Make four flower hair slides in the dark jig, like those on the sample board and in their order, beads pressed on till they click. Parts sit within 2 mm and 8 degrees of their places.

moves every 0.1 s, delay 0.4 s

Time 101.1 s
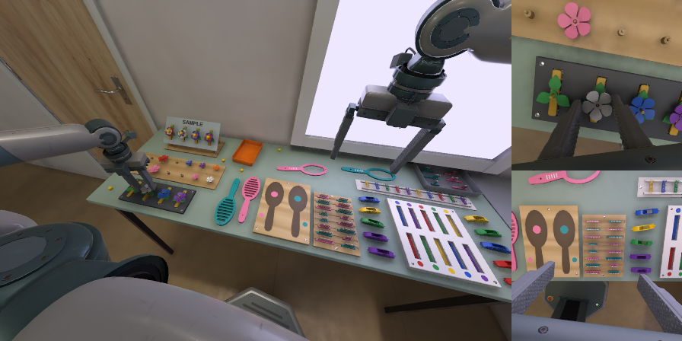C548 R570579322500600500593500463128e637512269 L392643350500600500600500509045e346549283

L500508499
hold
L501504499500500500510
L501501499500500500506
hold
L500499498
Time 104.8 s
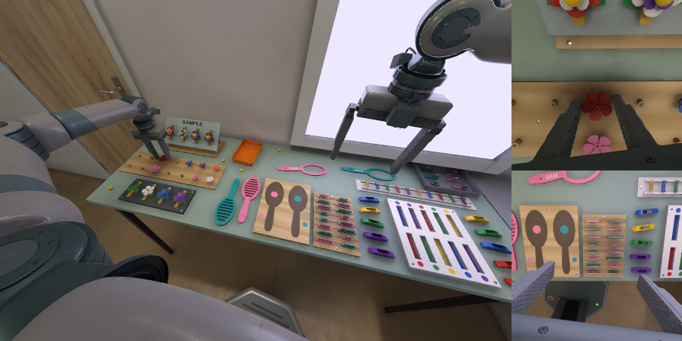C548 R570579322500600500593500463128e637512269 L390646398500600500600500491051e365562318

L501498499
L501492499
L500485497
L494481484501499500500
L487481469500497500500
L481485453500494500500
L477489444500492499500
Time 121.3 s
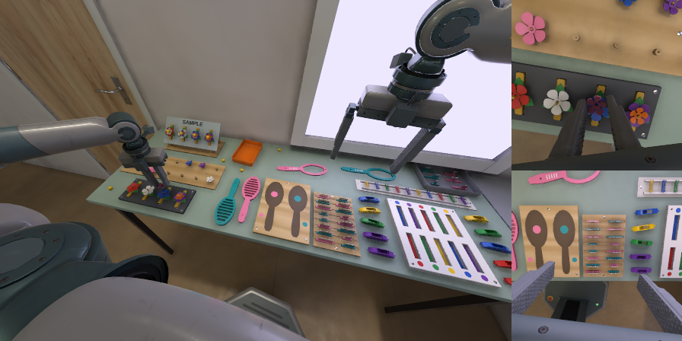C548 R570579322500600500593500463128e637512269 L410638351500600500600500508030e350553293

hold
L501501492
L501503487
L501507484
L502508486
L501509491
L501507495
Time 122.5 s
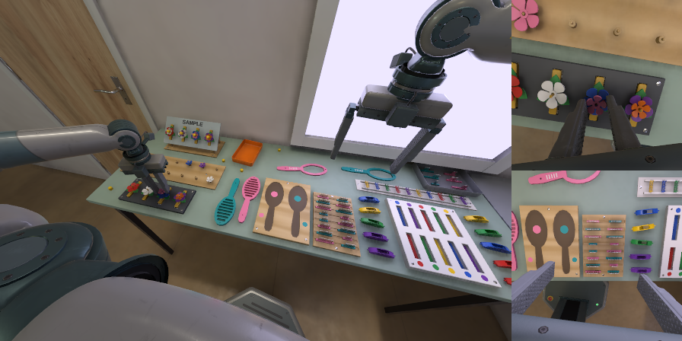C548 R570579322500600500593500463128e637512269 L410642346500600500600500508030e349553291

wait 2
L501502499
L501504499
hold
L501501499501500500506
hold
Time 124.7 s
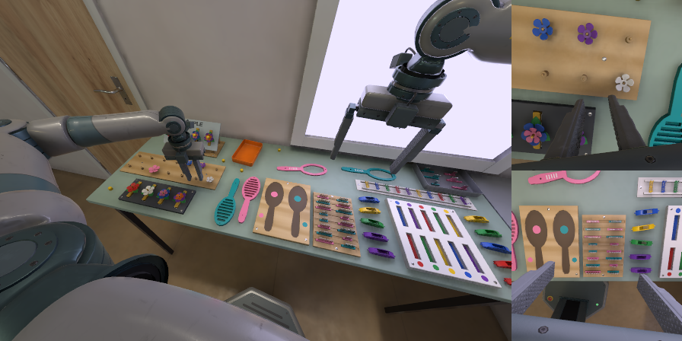C548 R570579322500600500593500463128e637512269 L446638361499600500600501501036e370563324

hold
L501499499
hold
hold
L500505499
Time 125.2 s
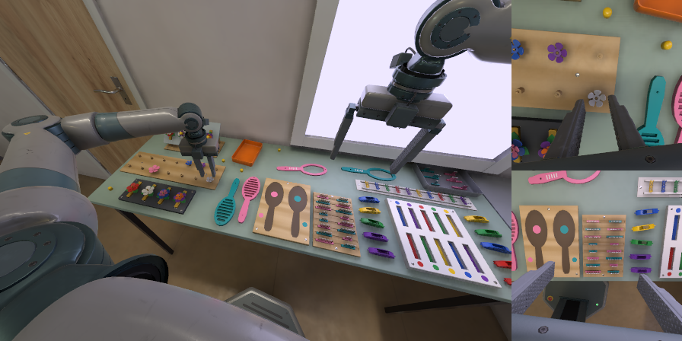C548 R570579322500600500593500463128e637512269 L454638364500600500600500499036e376565329

L500510499
L500515499
L501516499
L501514499500499500500
L500511499
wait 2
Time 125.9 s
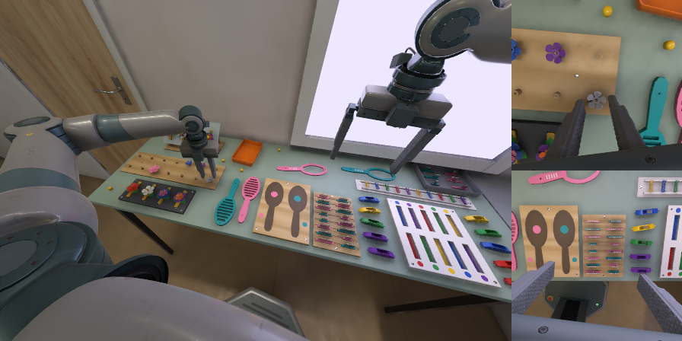C548 R570579322500600500593500463128e637512269 L454642364500600500600500499036e376567329

hold
L501499499500500500491
hold
L501498499
L500492499
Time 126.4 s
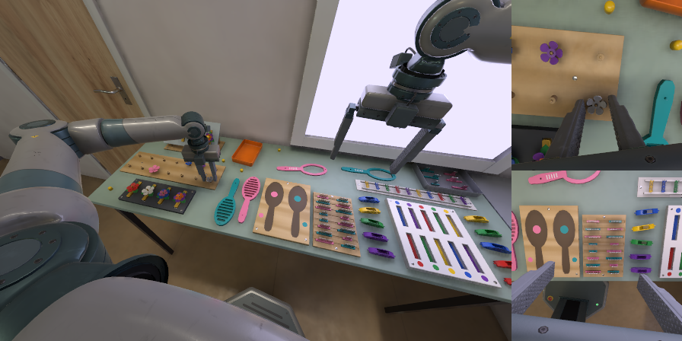C548 R570579322500600500593500463128e637512269 L454646364500600500600500500036e376568329

L497485498
L482481497
L464483496
L446488495500499501500
L436492493500498500500
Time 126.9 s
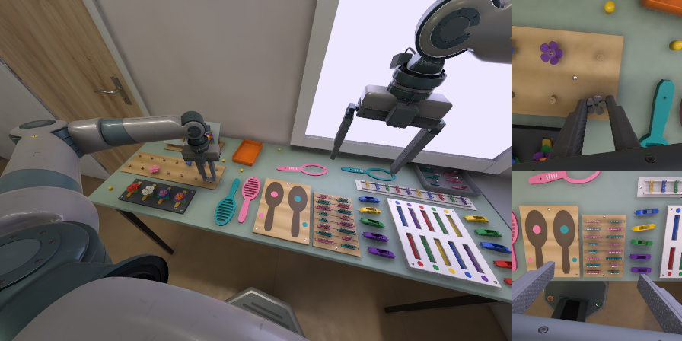C548 R570579322500600500593500463128e637512269 L453644364500600500600500500030e376567329

L432495493500497500500
L431496493
L431496494500497501500
L431497494
L431497494500497501500
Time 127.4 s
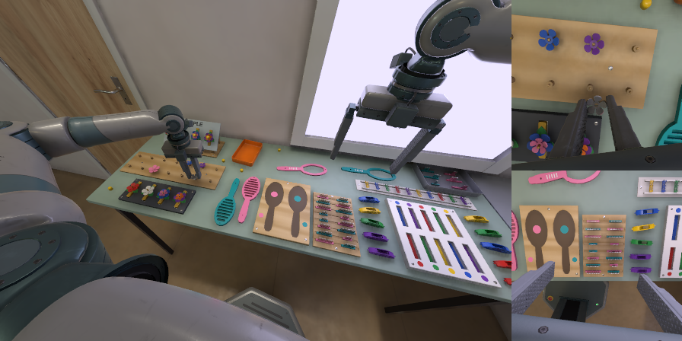C548 R570579322500600500593500463128e637512269 L433639363501600500600499501030e363562315

L431497493
L431497493500497500500
L432497493e485488463
L437497493500498500500e487493468
L444497494501498501500e492493474
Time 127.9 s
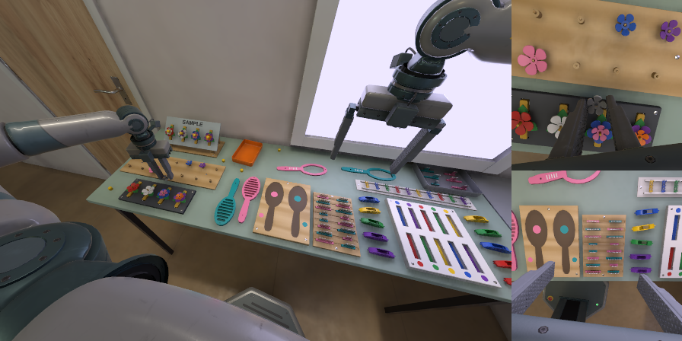C548 R570579322500600500593500463128e637512269 L404639361500600500600500505030e351554296

L457497496e494494481
L470498496e497497490
L484498498
hold
L498498499
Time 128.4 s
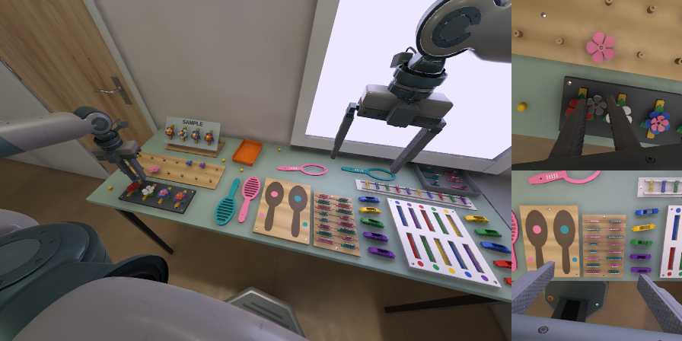C548 R570579322500600500593500463128e638512269 L379638359501600500600499508030e346550283

hold
hold
hold
hold
L501502491
L502506484
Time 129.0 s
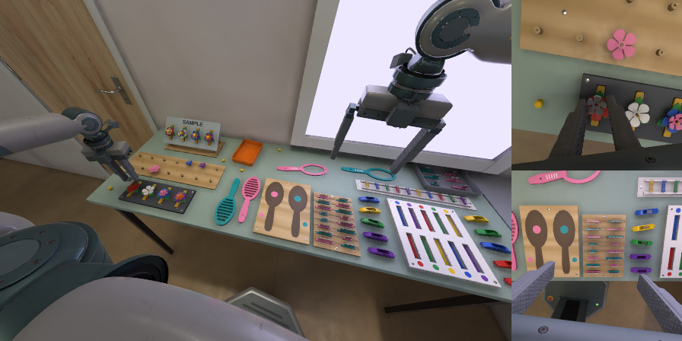C548 R570579322500600500593500463128e638512269 L375638359500600500600500508030e346550281

L501509483
L501510488
L501509494
L501508498
L501505499
hold
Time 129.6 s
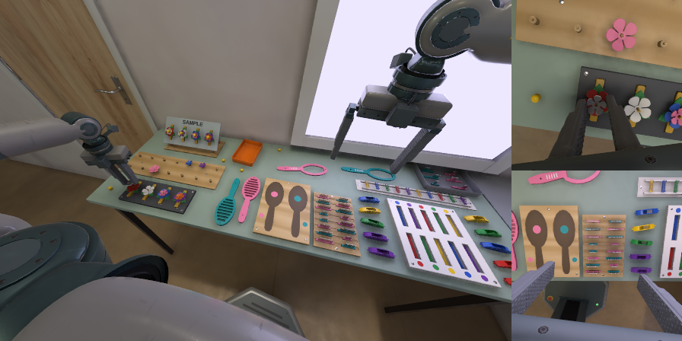C548 R570579322500600500593500463128e637512270 L375640355500600501600500508030e345549279

hold
hold
hold
L500501499
L500504499
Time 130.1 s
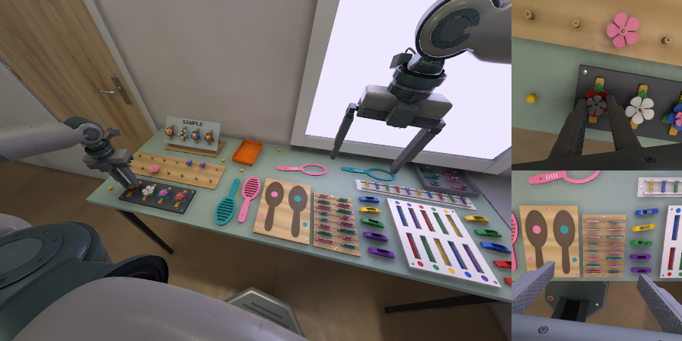C548 R570579322500600500593500463128e637512269 L375643354500600500600500508030e345549279

hold
L501502499500500500506
hold
hold
hold
L500497499
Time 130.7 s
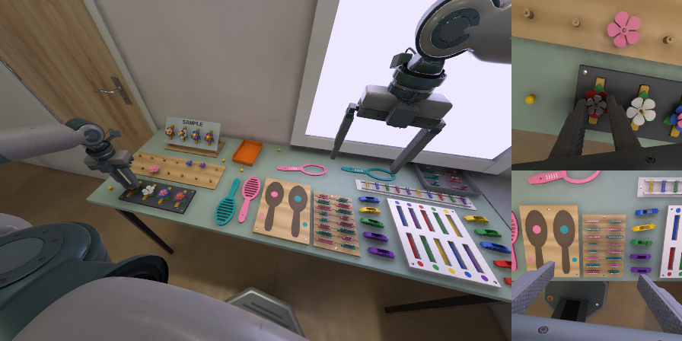C548 R570579322500600500593500463128e638512269 L375644354500600500600500508030e345549279

L500492499
L503485500
L515482505500501500500
L530482513500503500500
L545487520500504500500
L554492525500506500500
L558496527500507500500
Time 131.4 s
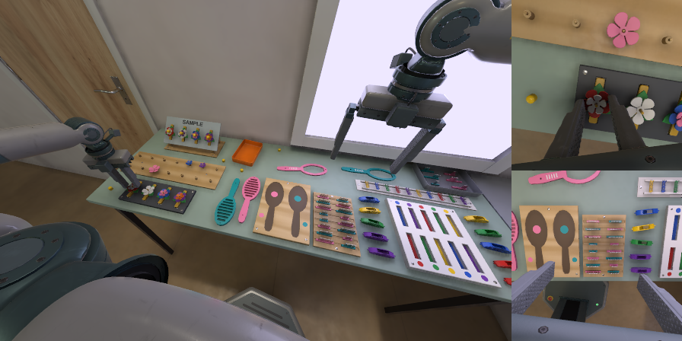C548 R570579322500600500593500463128e638512269 L376642354500600500600500508036e345549279

L559498528500508500503
L560499527500508500500
L560499527500508500500
L560499527500508500500
L560499528500508500500
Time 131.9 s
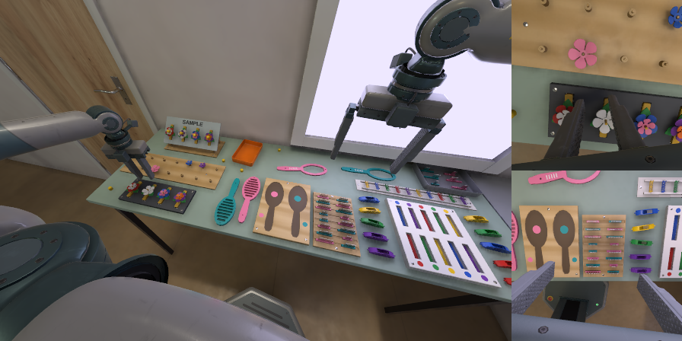C548 R570579322500600500593500463128e637512269 L395638364500600500600500501036e351554295

L560499528501508500500e536512550
L559499527501507500500
L553499524501506500500
L546498520500505500500
L535499515
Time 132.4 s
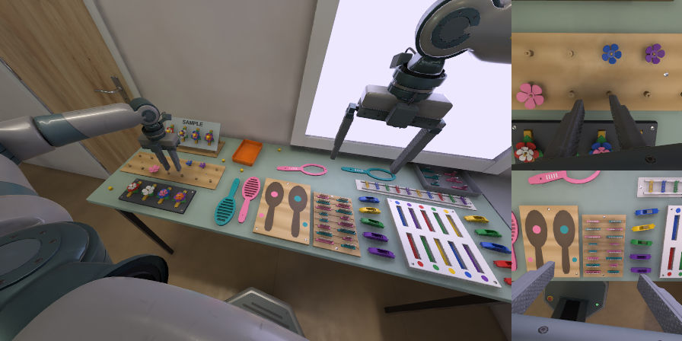C548 R570579322500600500593500463128e637512269 L419638375500600499599500489039e363561316

L525499511
L515499506501501499500
hold
hold
hold
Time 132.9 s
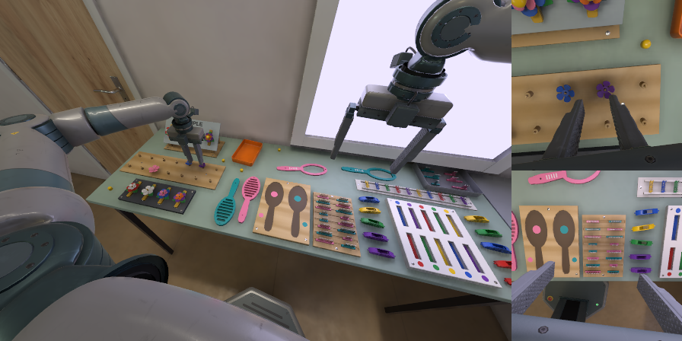C548 R570578322500600500593500463128e637512269 L437638384499600499598500482039e374563328

hold
L500505499
L500510499
L500515499
L500516499
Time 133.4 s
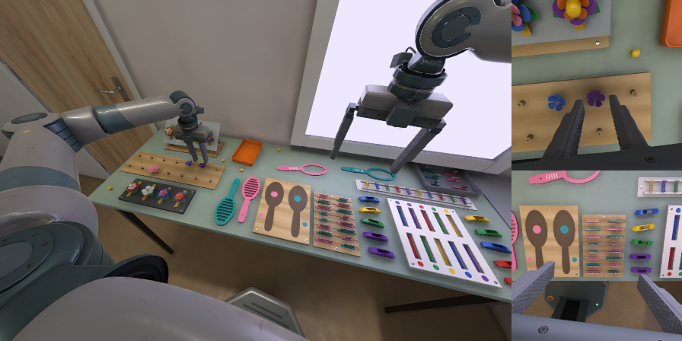C548 R570578322500600500593500463128e637512269 L441638386500600500598500481039e376564330

L501514499
L501510499
L500505499
L500502499
hold
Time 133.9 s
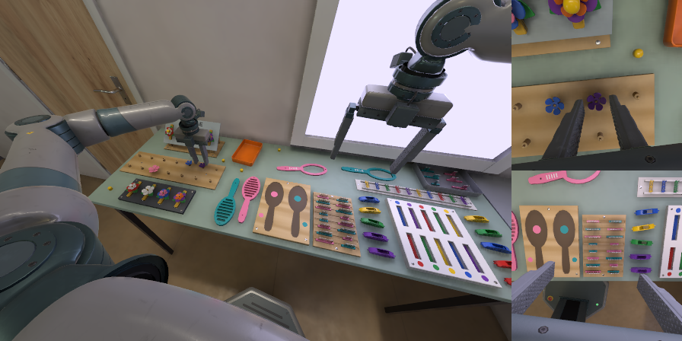C548 R570578322500600500593500463128e637512269 L441642386500600500598500481039e377566330

hold
L501498499500500500489
hold
hold
hold
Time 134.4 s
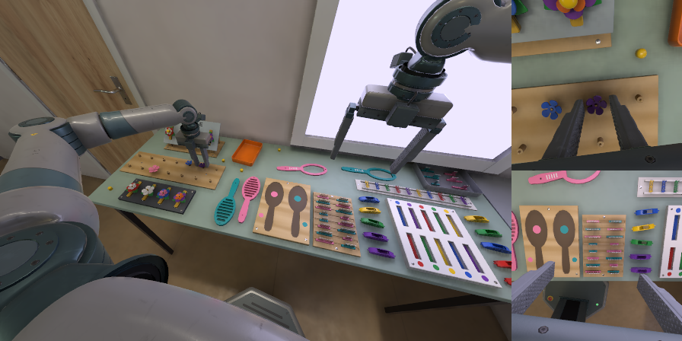C548 R570578322500600500593500463128e637512269 L441646386500600500598500481039e377567330

L500497499
L500491498
L496484496
L484481488500498500500
L468483478500496500500
L454488468500493500500
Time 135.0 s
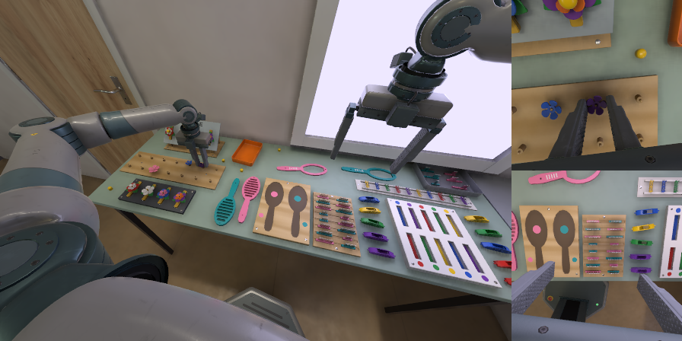C548 R570578322500600500593500463128e637512269 L441645386500600500598500481030e377567330

L445492463500491500500
L441494460500490500500
L440495460500489500500
L441496460499489501500
L442496461499489500500
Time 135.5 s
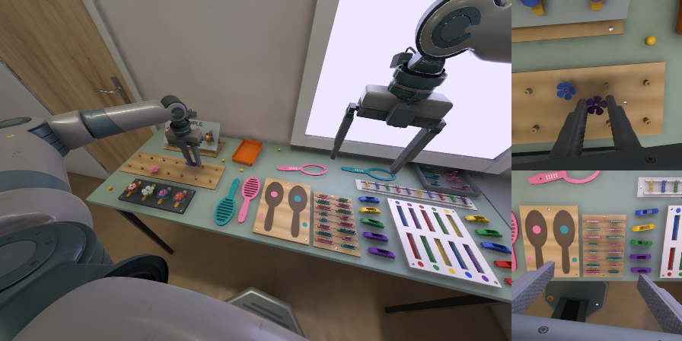C548 R570578322500600500593500463128e637512269 L432640380500600500599500485030e369563323

L446497463499490500500
L451497467500492500500
L463497474
L474497481500497501500
L486498489
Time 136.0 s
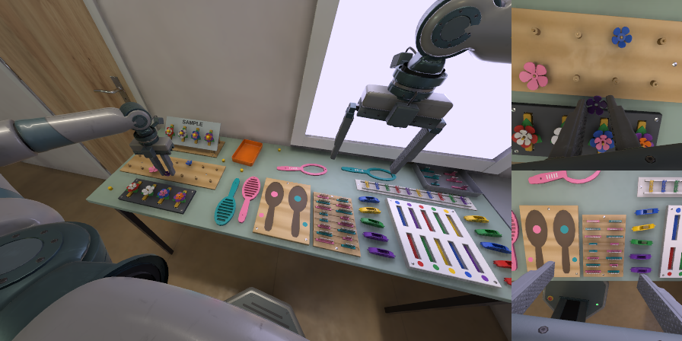C548 R570578322500600500593500463128e637512269 L408638365500600500600500500030e354556301

hold
hold
hold
hold
hold
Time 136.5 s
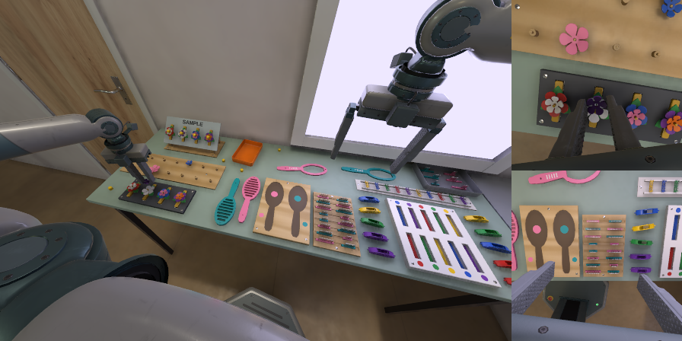C548 R570578322500600500593500463128e637512270 L393638355500600500600500508030e347550285

hold
L501501493
L501503487e497501493
L501506484
L501508486
L501508491
L501507496
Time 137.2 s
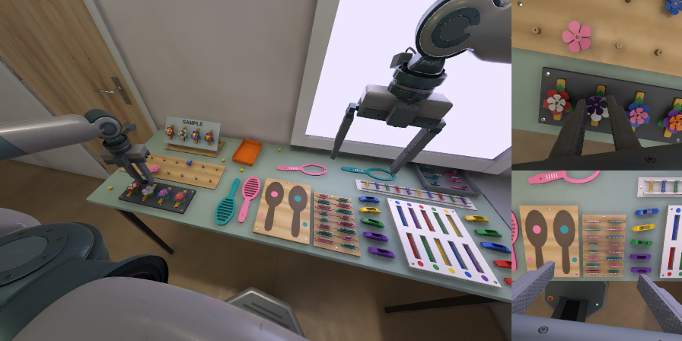C548 R570578322500600500593500463128e637512269 L393638354500600500600500508030e347550285

L501506498
L501505499
L501503499500499500500
hold
hold
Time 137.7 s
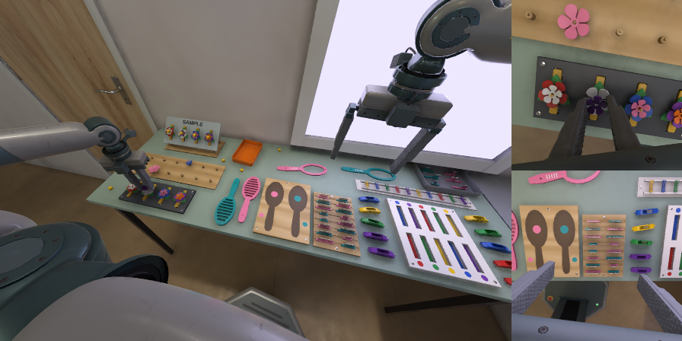C548 R570579322500600500593500463128e637512270 L393641350500600500600500508030e346550283

hold
L500501499
L500504499
hold
L501502498500500500506
hold
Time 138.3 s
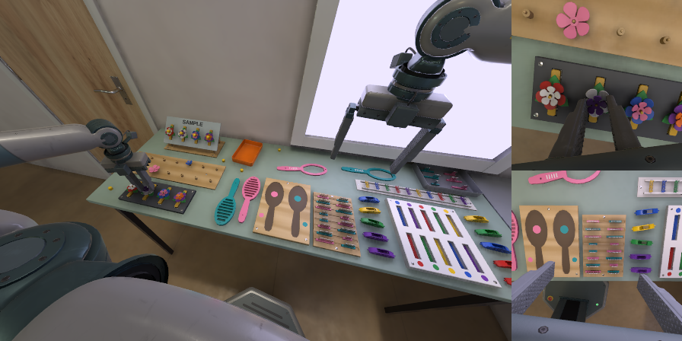C548 R570579322500600500593500463128e637512269 L393643350500600500600500509030e346550283

hold
hold
L500497499
L500491499
L496484500
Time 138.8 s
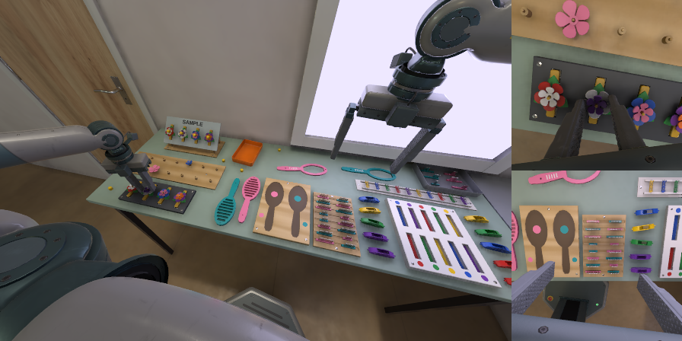C548 R570579322500600500593500463128e637512269 L393644350500600500600500509036e347550283

L480482502500501500500
L461484504
L444491506500502500500
L435496507500503500500e496495483
L431500508e497497487
L431501508501503500490e498499491
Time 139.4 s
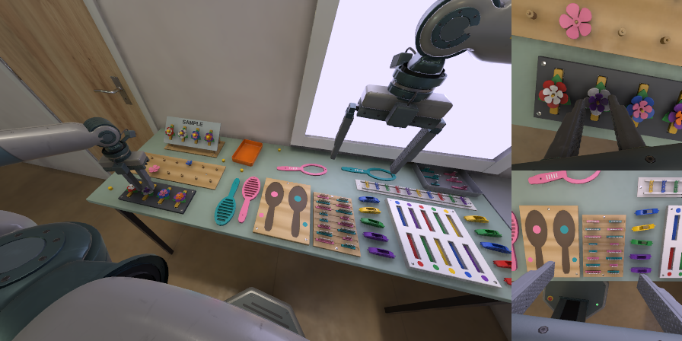C548 R570579322500600500593500463128e637512269 L390640350500600500600500509036e345549280

L435501507501503500500e499500496
L442501506e500501500
L456501505e500504502
L469500503500501501500e500504502
L483499501e501501503
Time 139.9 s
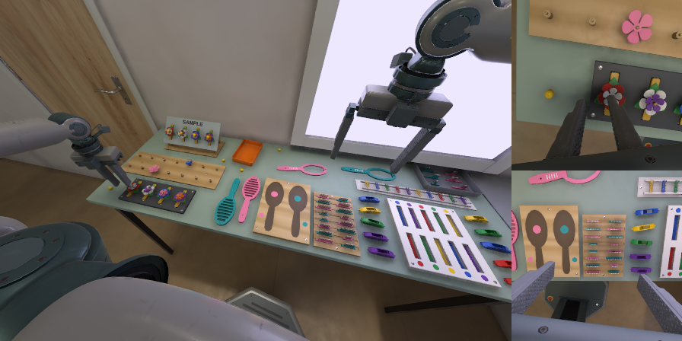C548 R570578322500600500593500463128e638512269 L363639354501600500600499505026e344547274

L492499500e501499504
Le501499503
hold
hold
hold
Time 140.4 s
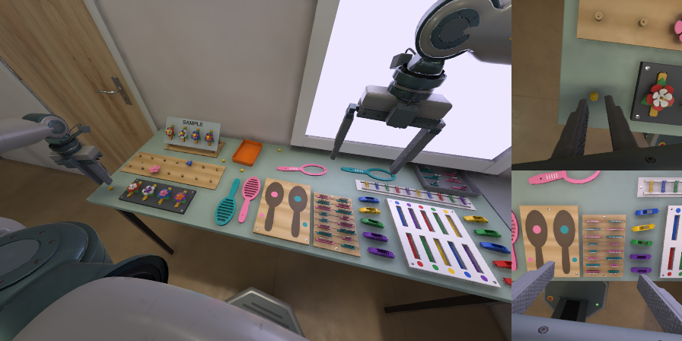C548 R570579322500600500593500463128e638513269 L348640356501600500600499503026e345548275

L501506499
L501514499
L501521499
L501523499
L501520499
L501515499
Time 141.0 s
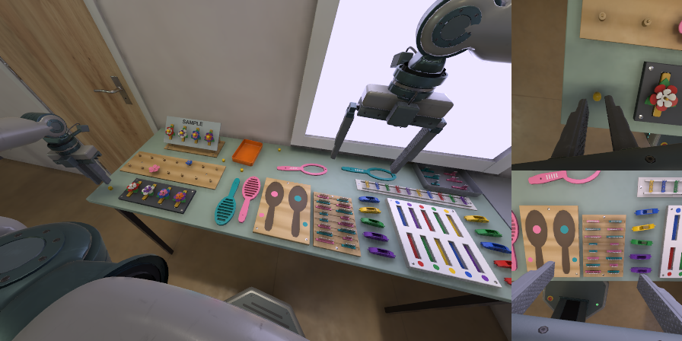C548 R570578322500600500593500463128e638512269 L347641356500600500600500503026e345547276

hold
L500503499
hold
hold
hold
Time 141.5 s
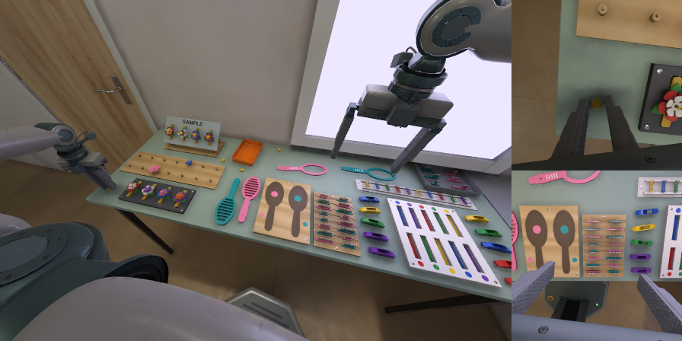C548 R570578322500600500593500463128e638512269 L347649356500600499600500503026e345548278

L501498499501500500474
hold
hold
hold
L500495499
L500488499
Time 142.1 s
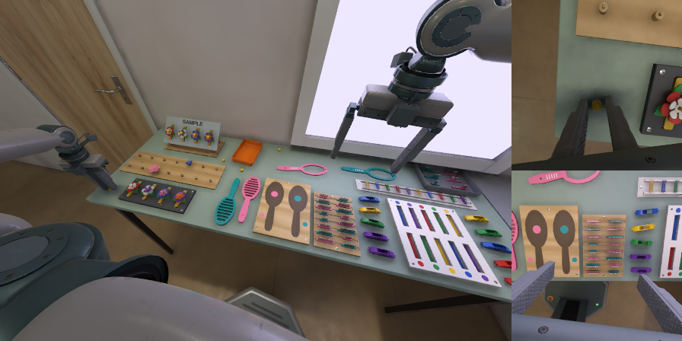C548 R570578322500600500593500463128e638512269 L347650356500600500600500503018e345548278

L507479499
L519470499
L535468500
L549473501e500503502
L556482501499500500500
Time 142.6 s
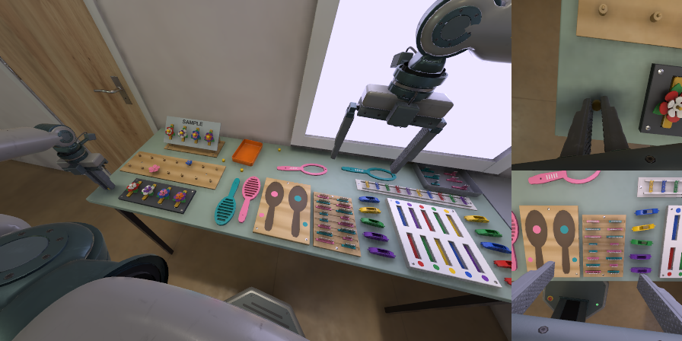C548 R570578322500600500593500463128e638512269 L348647356500600501600500503014e345547277

L555490501
L546494501
L535497500
L523497499
hold
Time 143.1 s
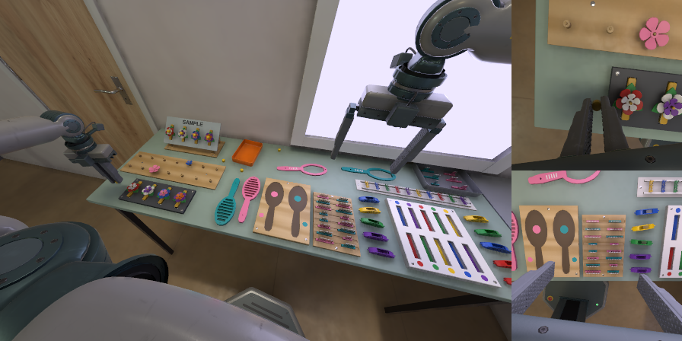C548 R570579322500600500593500463128e637512270 L366638357500600500600500503014e345548277

hold
hold
hold
hold
L501499499
